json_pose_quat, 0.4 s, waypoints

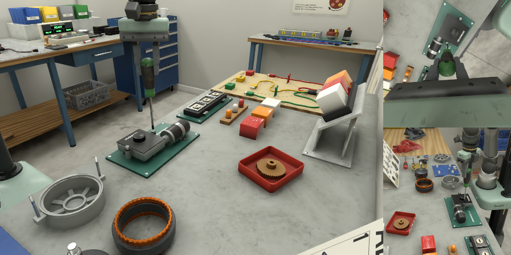R 332 417 231, 0 0 -100, -81 -58 0, 31. Base. Camera 784 -44 415, -50 72 -48, 82 57 0
{"arm": {"position": [0.332, 0.417, 0.231], "rotation": [0.002, 0.889, -0.457, -0.002], "gripper": 0.031}, "base": [0.000, 0.000, 0.000]}

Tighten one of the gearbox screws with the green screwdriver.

{"arm": {"position": [0.332, 0.418, 0.227], "rotation": [0.002, 0.993, -0.121, 0.000], "gripper": 0.022}}
